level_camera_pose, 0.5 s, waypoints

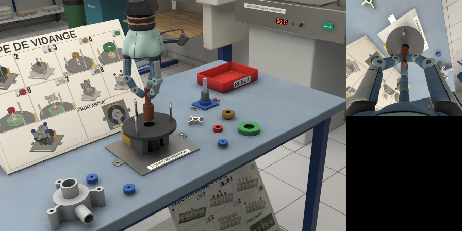R -79 359 864, 0 100 0, -37 0 -93, 8, tips 0 -11 147, 10 6 147, -11 6 146. Base. Camera 514, -2 44 90, 100 5 0
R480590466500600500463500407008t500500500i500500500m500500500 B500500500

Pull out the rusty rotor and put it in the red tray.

R494582489500600500463500407000t500509495i489493494m511494494
